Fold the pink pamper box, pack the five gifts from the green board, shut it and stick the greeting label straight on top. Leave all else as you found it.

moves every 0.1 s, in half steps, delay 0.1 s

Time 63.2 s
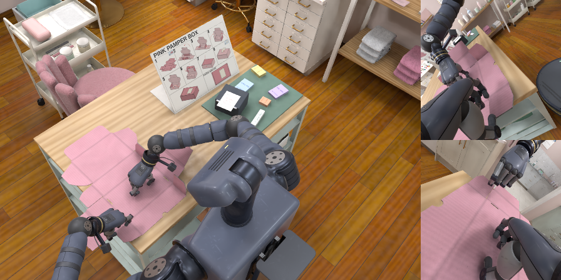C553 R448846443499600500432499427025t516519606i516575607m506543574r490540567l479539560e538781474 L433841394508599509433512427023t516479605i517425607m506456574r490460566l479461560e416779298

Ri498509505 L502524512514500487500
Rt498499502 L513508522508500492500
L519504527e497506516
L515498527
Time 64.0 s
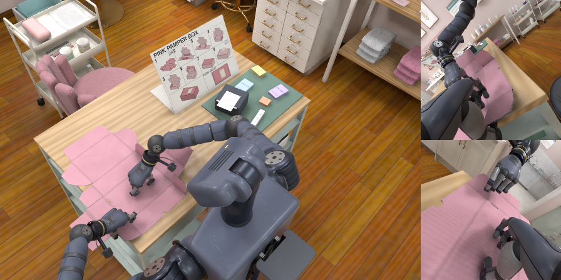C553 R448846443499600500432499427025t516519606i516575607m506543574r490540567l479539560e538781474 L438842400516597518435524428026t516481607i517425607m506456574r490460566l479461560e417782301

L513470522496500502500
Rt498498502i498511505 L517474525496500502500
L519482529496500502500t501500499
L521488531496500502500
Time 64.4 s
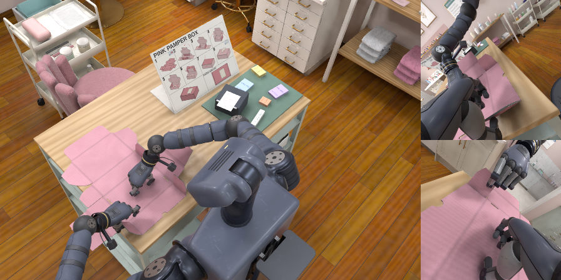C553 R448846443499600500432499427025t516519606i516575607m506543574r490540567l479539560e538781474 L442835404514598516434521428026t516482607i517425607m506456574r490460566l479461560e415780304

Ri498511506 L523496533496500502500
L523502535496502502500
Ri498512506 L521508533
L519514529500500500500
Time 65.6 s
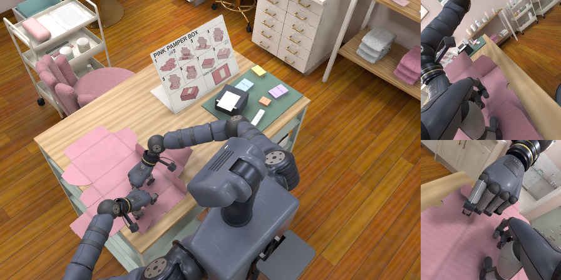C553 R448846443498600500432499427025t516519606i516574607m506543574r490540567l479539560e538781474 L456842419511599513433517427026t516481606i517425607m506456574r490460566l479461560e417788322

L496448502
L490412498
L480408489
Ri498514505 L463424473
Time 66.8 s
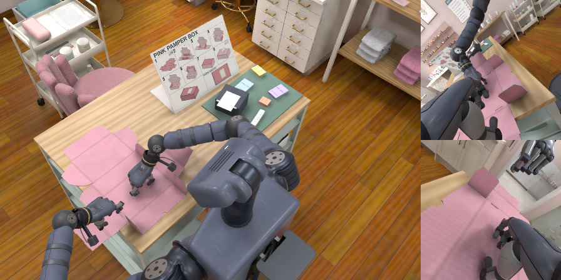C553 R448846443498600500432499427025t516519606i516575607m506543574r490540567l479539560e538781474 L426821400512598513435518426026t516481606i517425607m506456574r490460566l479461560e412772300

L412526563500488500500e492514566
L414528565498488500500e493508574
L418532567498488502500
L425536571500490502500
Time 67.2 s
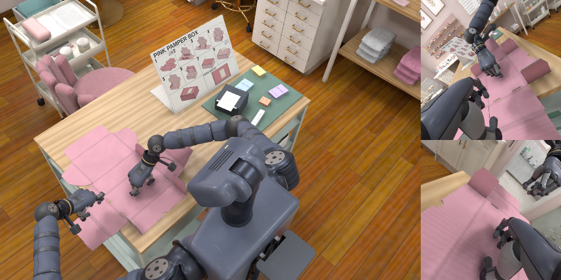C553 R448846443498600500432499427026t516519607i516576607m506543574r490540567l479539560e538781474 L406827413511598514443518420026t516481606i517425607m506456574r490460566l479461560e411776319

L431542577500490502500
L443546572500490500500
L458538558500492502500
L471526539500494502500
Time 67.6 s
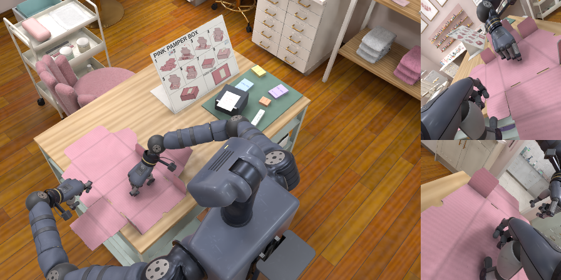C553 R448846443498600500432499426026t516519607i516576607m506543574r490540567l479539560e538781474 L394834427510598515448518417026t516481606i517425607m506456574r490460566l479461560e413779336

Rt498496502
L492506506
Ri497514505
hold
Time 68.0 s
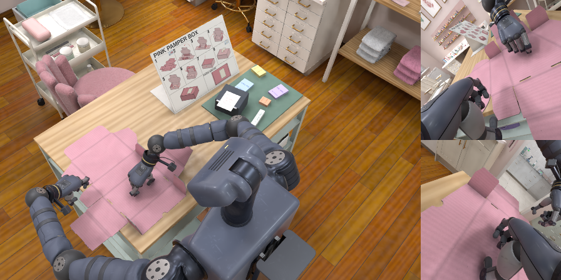C553 R448846443498600500432499426026t516519607i516576607m506543574r490540567l479539560e538781474 L390837431509598515450518415026t516481606i517425607m506456574r490460566l479461560e414779343

Rt499496502
hold
Ri498513505 L492508504
L490510506
L492508506
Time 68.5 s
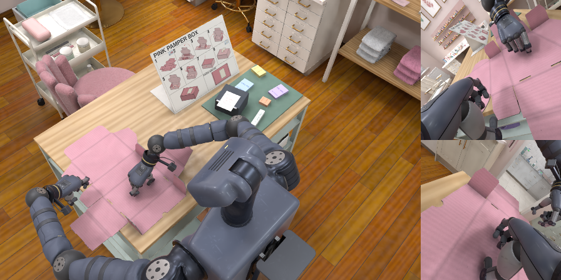C553 R448846443498600500432499426026t516519607i516576608m506543574r490540567l479539560e538781474 L390837431509598515450518415026t516481606i517425607m506456574r490460566l479461560e415779343

hold
hold
L496522502
L494538502
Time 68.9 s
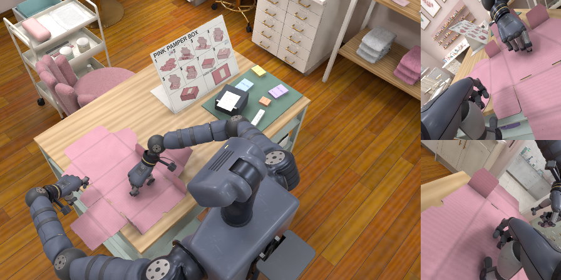C553 R448846443498600500432499426026t516519607i516576608m506543574r490540567l479539560e538781474 L390838432509598516450518415026t516481606i517425607m506456574r490460566l479461560e415779345

L494542504
L496538506
L502526510
L507512516
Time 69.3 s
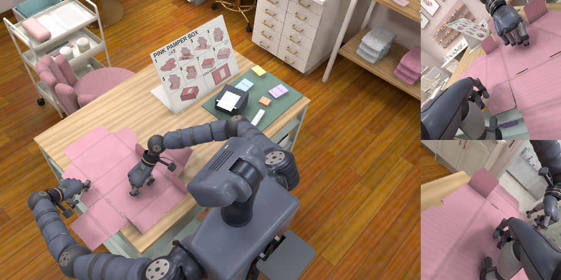C553 R448846443498600500432499426026t516519607i516576608m506543574r490540567l479539560e538781474 L390845432509598515450518415026t516481606i517425607m506456574r490460566l479461560e417781348

L509504516
L507504514
L507504514
Rt500496501i498512504 L505504514498500500500
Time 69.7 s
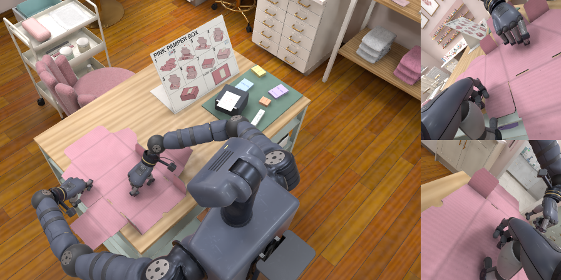C553 R448846443498600500432499426027t516518607i516576608m506543574r490540567l479539560e538781474 L392846434508598515450517415027t515483607i517425607m506456574r490460566l479461560e418782349

L505498514494500502500
L507488514490500504500t502497499e490482498
L507480516486500507500e486474501
R504536502t499498501 L509478518482500509500
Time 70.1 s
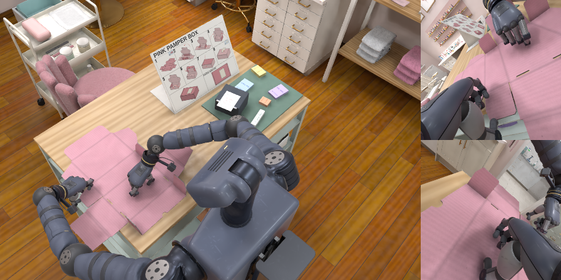C553 R448846443499600500432499426027t516517607i516576608m506543574r490540567l479539560e538781474 L392844434506599511450512414028t515484608i517425607m506456574r490460566l479461560e417780349

L513478522480500511500t502496498
L515480523480500511500t502495498
Rt500498501i498511505 L517484523482500509500
Rt500499501 L517488523484500507500t502494497
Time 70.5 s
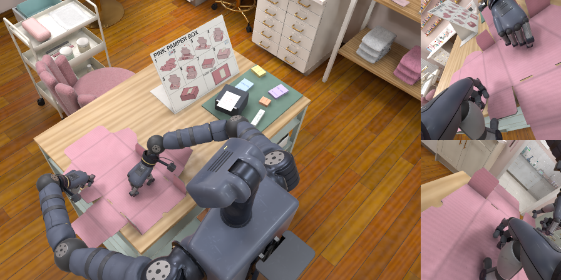C553 R448846443499600500432499426027t516517607i516576608m506543574r490540567l479539560e538781474 L393839435497600497449496414028t516484607i517425607m506456574r490460566l479461560e415774351

L515494521488500504500
Ri498510505 L511502516
L498502502508500494500
L483506485520500487500
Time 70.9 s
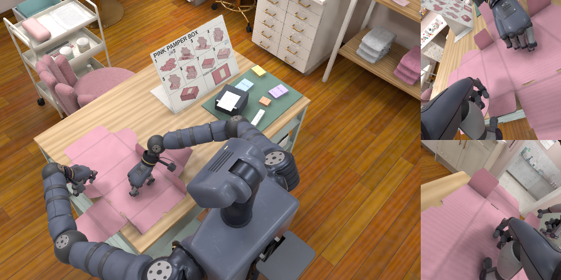C553 R448846443498600500432499426027t516518607i516576608m506543574r490540567l479539560e538781474 L394835437493599489450486415026t517481606i517425607m506456574r490460566l479461560e415770355

Rt500499501 L471524473525498485500t501498499
Ri498509505 L467542471527498483500t500501501
L475552479527500483500t499503501
Ri498508505 L488548492525500483500t499503502
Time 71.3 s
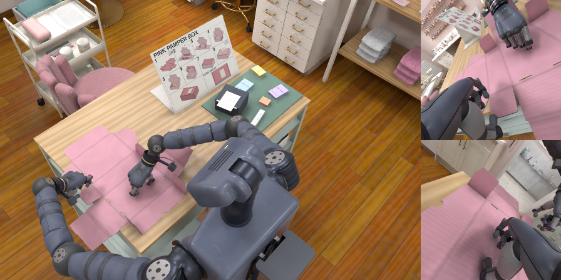C553 R448846443498600499432498426027t516518606i516577608m506543574r490540567l479539560e538782474 L391839433503600506450507414023t518478605i517425607m506456574r490460566l479461560e414777347

R502534502 L502532508518500487500t499502501
Rt501500501 L513514520510500494500
L517504527
Rt501500500i498507504 L517502527
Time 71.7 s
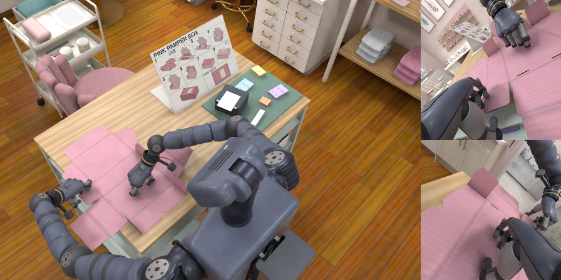C553 R448846443498600499432498426027t516518606i516577608m506543574r490540567l479539560e538781474 L392845434512597520451524416026t517481606i517425607m506456574r490460566l479461560e418783348

L511494524
R504536502 L507486518
L505476516
L507470516498500500500e488482492
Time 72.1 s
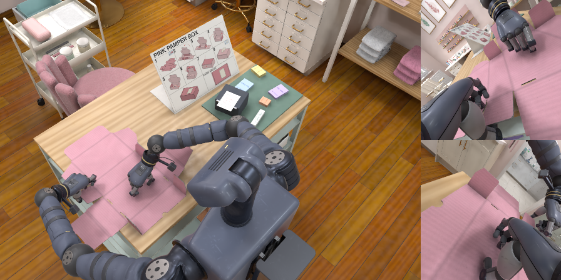C553 R448846443498600499433498426027t516518606i516577608m506543574r490540567l479539560e538781474 L395843438512597521451524416026t516481606i517425607m506456574r490460566l479461560e418783349

Rt502500501i499506505 L511470520496500502500
Ri498505505 L515476525494500502500
Rt502500500 L521482529t499500500
Rt502501500 L523486533496500502500
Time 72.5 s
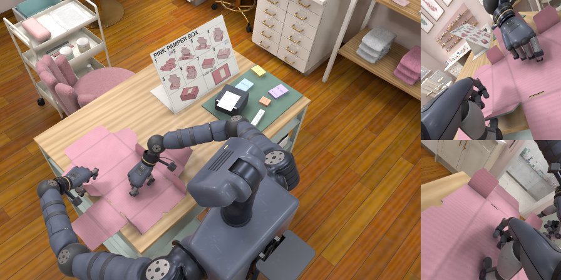C553 R448846443498600499433498426027t516518606i516577608m506543574r490540567l479539560e538781474 L399835443510598518451521416026t517482607i517425607m506456574r490460566l479461560e416779349

L523494533496500502500
Ri498505504 L523500533496500502500
L523510531
L521514531
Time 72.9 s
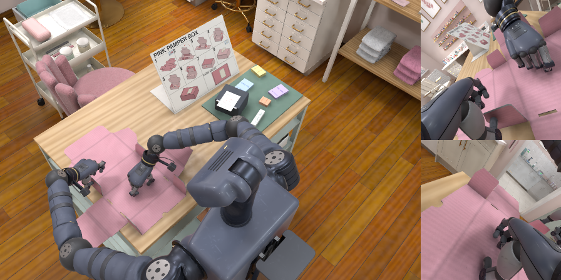C553 R448846443498600499433498426026t517518606i516576608m506543574r490540567l479539560e538782474 L404834448509598516450518415026t516482607i517425607m506456574r490460566l479461560e417778352

L519522527
L517526525t501500499
R504538502t502500501 L515528523
Ri498504505 L513530522
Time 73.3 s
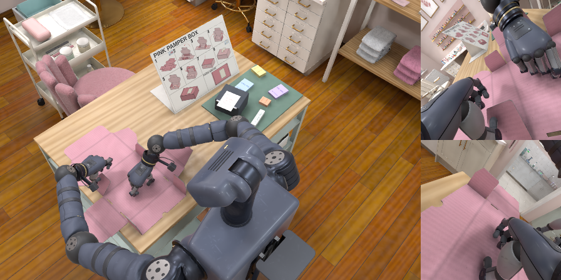C553 R448846443498600499433498426026t517518606i516576607m506543574r490540567l479539560e538782474 L410838455508598515450517415026t516482606i517425607m506456574r490460566l479461560e422780359

L509530518t501500500
L505530514
Ri499504504 L500524508
L500508506
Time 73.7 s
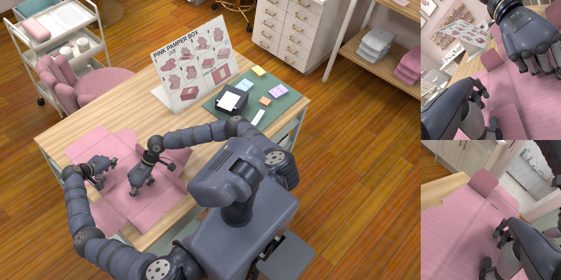C553 R448846443498600499433498426026t517518606i516576608m506543574r490540567l479539560e538781474 L413842457508598515450517415026t517482606i517425607m506456574r490460566l479461560e424781362

L496466504e480480487
L494422500
L488406488t499500500
L479416471498502498500
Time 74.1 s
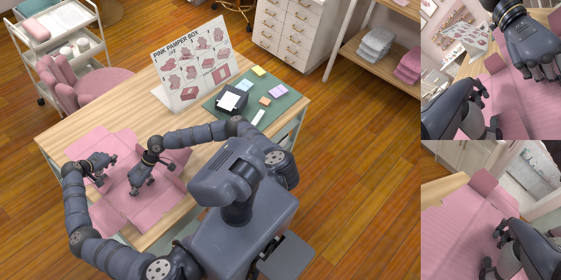C553 R448846443498600499433498426026t517518606i516576608m506543574r490540567l479539560e538781474 L413834458508598515450517415026t517482606i517425607m506456574r490460566l479461560e421778359

Ri498503504 L464448445498504498500
L451480424500506498500
L445498412500506498500e473496427
L445502410500506498500e477494429
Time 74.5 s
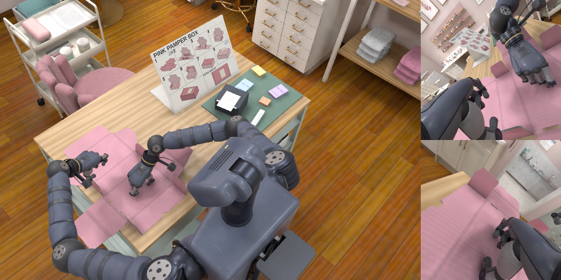C553 R448846443498600499433498426026t517518606i516576608m506543574r490540567l479539560e538781474 L407821446508599515448517416026t516482606i517425607m506456574r490460566l479461560e413773347

L451506410500508498500e485498428
Rt501501501 L461512407498508498500
L472516405498508498500
L482520403500510498500
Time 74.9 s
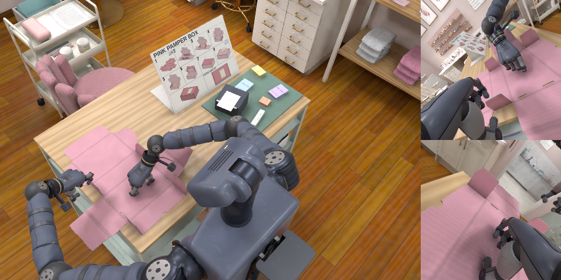C553 R448846443498600499433498426026t517518606i516576608m506543574r490540567l479539560e538781474 L396822422510598515443517420026t516482606i517425607m506456574r490460566l479461560e409773325

L488524400500510498500
L490528404502510496500
L493534422512508488500e512508440
L498540444521506481500
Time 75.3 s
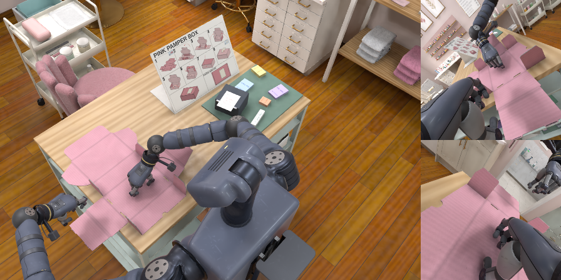C553 R448846443498600500433498426026t517518606i516576608m506543574r490540567l479539560e538781474 L395826400513598517438521425026t516482606i517425607m506456574r490460566l479461560e411774309

Ri499503504 L499542466525504477500
L499540484525500475500
L500532494519500481500
L500524498514500487500
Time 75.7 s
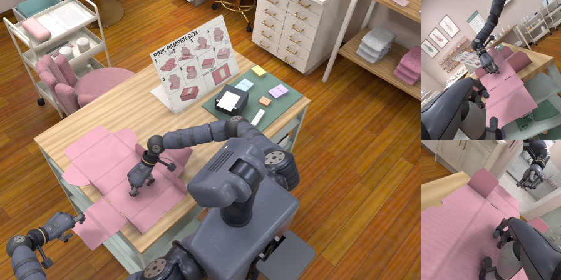C553 R448846443498600500433498426026t517518606i516576608m506543574r490540567l479539560e538781474 L396833393527591533441542431026t516482606i517425607m506456574r490460566l479461560e414780306

L498514500
Ri499502504
L496504504500500498500
hold
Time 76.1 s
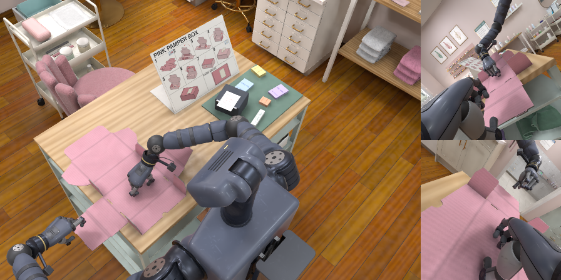C553 R448846443498600500433498426026t517518606i516576608m506543574r490540567l479539560e538781474 L397835393532587538444550434026t516482606i517425607m506456574r490460566l479461560e416783307

hold
hold
Rt500501501
hold
L496502504
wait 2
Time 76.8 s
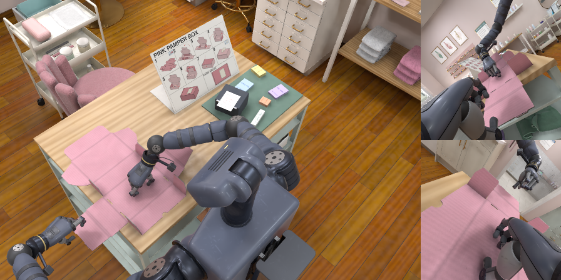C553 R448846443498600500432498426026t517518606i516576608m506543574r490540567l479539560e538781474 L397835393532586539444550434026t516482606i517425607m506456574r490460566l479461560e416783307

hold
L496520502
L496536502
L496542504
L494540504
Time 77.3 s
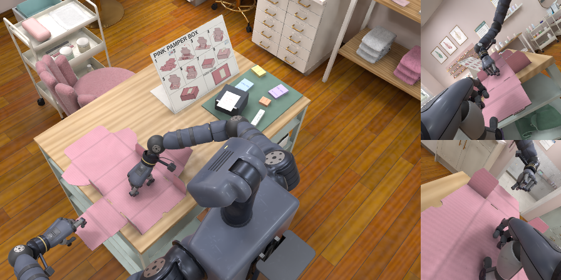C553 R448846443498600500432498426026t517518606i516576608m506543574r490540567l479539560e538781474 L397840393532586539444550434026t516482606i517425607m506456574r490460566l479461560e417786310

L496540504
L498538506
L507526516
L517514525
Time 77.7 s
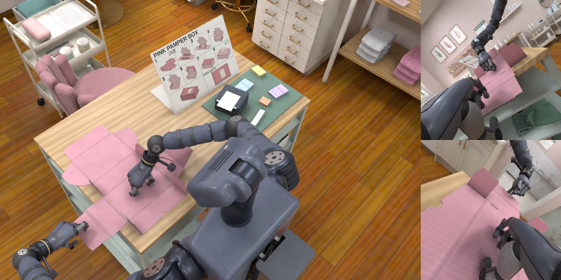C553 R448846443498600500432498426026t517518606i516576608m506543574r490540567l479539560e538781474 L398847393532586539444551434026t516482606i517425607m506456574r490460566l479461560e418789314

L521506529e500500502
L519502527e498496498
L511488520
Ri499501503 L502474510
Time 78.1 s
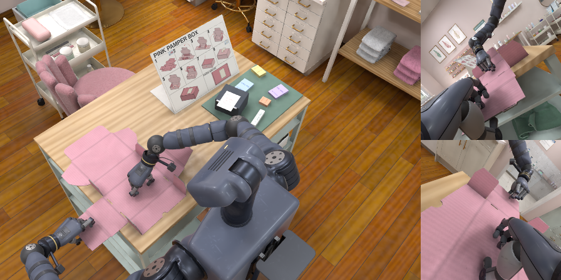C553 R448846443498600500432498426026t517518606i516576608m506543574r490540567l479539560e538781474 L402848398532586538444550434026t516482606i517425607m506456574r490460566l479461560e418789314

L496466506
L498462506t501500500
L502452512
L509444520
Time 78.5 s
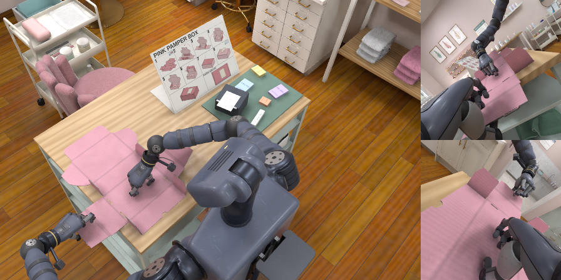C553 R448846443498600500432499426026t517518606i516576607m506543574r490540567l479539560e538781474 L404839400532587539444550434026t517482606i517425607m506456574r490460566l479461560e417785309

L519442527
L529446537498500500500
L536458547496502502500e488484508
L540472555494502504500t500499500e489486516
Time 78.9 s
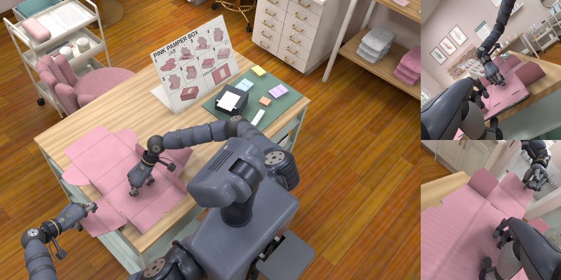C553 R448846443498600500432499426026t517518606i516576607m506543574r490540567l479539560e538781474 L408827405532587538444550434027t517482606i517425607m506456574r490460566l479461560e415783308

L542486554490500508500e489488522
L542494552484500511500
L538500549482500513500t499499500
L534502547485498515500
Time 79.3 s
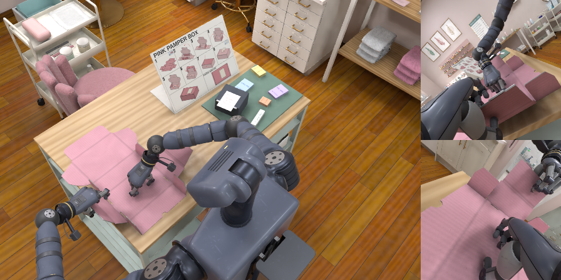C553 R448846443498600500432499426026t517518606i516576607m506543574r490540567l479539560e538781474 L419822416525592529440539430026t517481606i517425607m506456574r490460566l479461560e412779315

L528504541484498513500
L523504533486500511500
L513504522492500506500
L500502510
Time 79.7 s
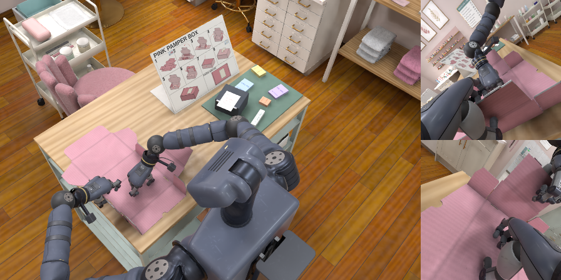C553 R448846443498600500432499426026t517518606i516576607m506543574r490540567l479539560e538781474 L425822423516597520437526427026t517481606i517425607m506456574r490460566l479461559e411777321

L480480487504500496500
L461454467510500490500
L446442450514500487500t499500500e496478442
Rt500502501 L446442442512500490500
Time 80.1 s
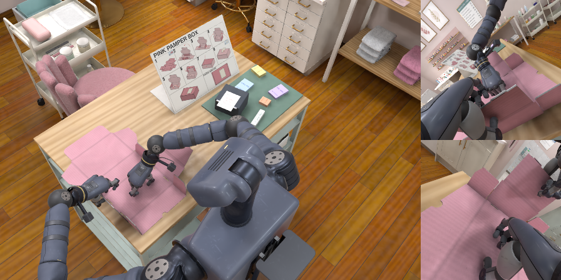C553 R448846443498600500432499426026t517518606i516576607m506543574r490540567l479539560e538781474 L421815419520595523438531428026t516481607i517425607m506456574r490460566l479461560e410773314

L487442460502500498500
L539452483488502506500
L572486485481502515500
L583520475479502519500t501500500
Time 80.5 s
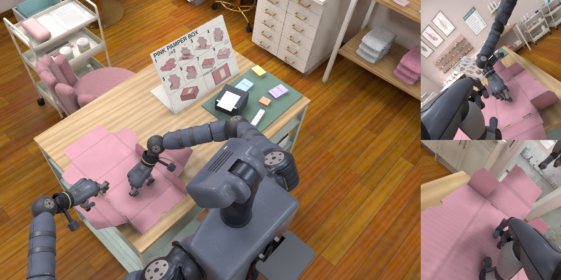C553 R448846443498600500432499426026t517518606i516575607m506543574r490540567l479539560e538782474 L423803410518596522437528428026t516481607i517425607m506456574r490460566l479461560e409767307

L585536467479502517500
Rt500501501 L583542465479502517500e498488498
Ri499501504 L573556471481504515500
L557566480484504513500
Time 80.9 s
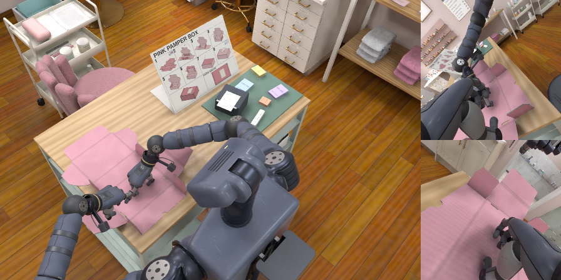C553 R448846443498600500432499426026t517518606i516576607m506543574r490540567l479539560e538781474 L440810402506600508434509426026t516482607i517425607m506456574r490460566l479461560e409765305

L532564491490502506500
L506550500
L496530502
hold
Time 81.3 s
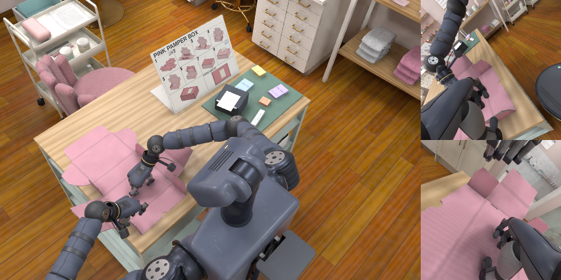C553 R448846443498600500432499426026t517518606i516576607m506543574r490540567l479539560e538781474 L448823399500600500432500426026t516482607i517425607m506456574r490460566l479461560e409769307

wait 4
L494502504
hold
hold
hold
L496514504t500495499i500505500
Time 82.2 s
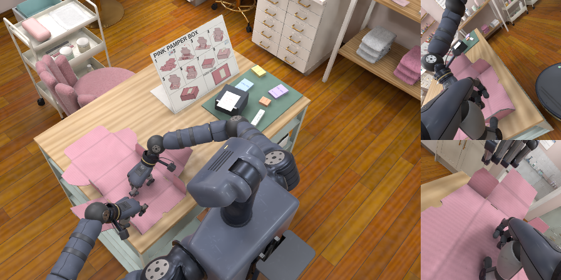C553 R448846443498600500432499426026t517518606i516575607m506543574r490540567l479539560e538781474 L448823399500600500432500426026t516482607i517425607m506456574r490460566l479461560e410770307

L496526504
L496532502t500496500i500505500
L494532504i500504500
L494530504
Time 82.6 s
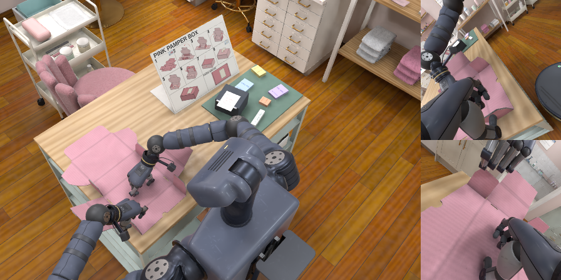C553 R448846443498600500432499426026t517518606i516575607m506543574r490540567l479539560e538781474 L448828399500600500432500426019t516477606i517430607m506456574r490460566l479461560e410771307

L496528502t501497500
L496522504t500500499i500501500
L496516504t501496498i501506498m500500498r500499498l500499498
L496510504t500500499i500501500m499500500r500499500l500499500
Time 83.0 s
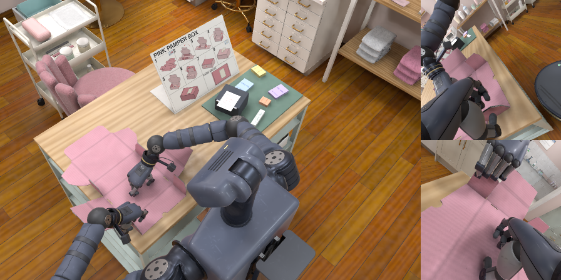C553 R448846443498600500432499426026t517518606i516575607m506543574r490540567l479539560e538781474 L448833399500600500432500426016t517475606i517433607m506456574r490460566l479461560e411774307

Lt501496499i501504499m500500499r500500498l500500499
Lt500500501i499497501m500500501r500500501l500501501
Lm500500501
Rt500502501 Lt500498501i500503501l500500501
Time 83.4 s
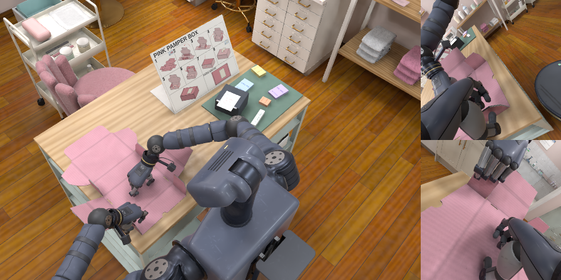C553 R448846443498600500432499426026t517518606i516575607m506543574r490540567l479539560e538781474 L448834399500600500432500426012t517473605i518435607m506456573r490460565l479461559e411774307

Lt500496501
Lt500496500
Lt500496500i500505500
Li500505500
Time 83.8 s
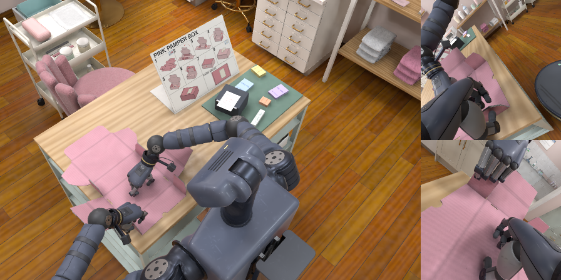C553 R448846443498600500432499426026t517518606i516575607m506543574r490540567l479539560e538781474 L448834399500600500432500426008t517470606i518438608m506457574r490460566l479461560e411774307

Lt500498500i501505500
Lt500498500i501505500
L496504502t500497500i501505500
Lt500496500i500505500
